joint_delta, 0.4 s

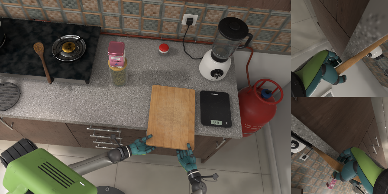R joints 19 21 -24 62 121 -48 75, 612 -119 8, 46 74 49, 26 41 -87, 41, tips 15 18 124, 21 74 125, 4 75 126, -12 76 122, -28 77 109. L joints -9 4 -24 91 9 1 171, 520 36 10, 79 -35 50, -46 20 87, 45, tips 15 -16 125, 21 -78 126, 4 -75 126, -12 -74 121, -27 -80 109. Camera 155 -176 1232, 37 29 -88, 68 -74 4

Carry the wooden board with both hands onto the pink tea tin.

R512486495487493509501481t501519496i500489498m500493500r500490500l500492500 L522497495481506497500480t501484497i500514498m500509499r500510500l500514500
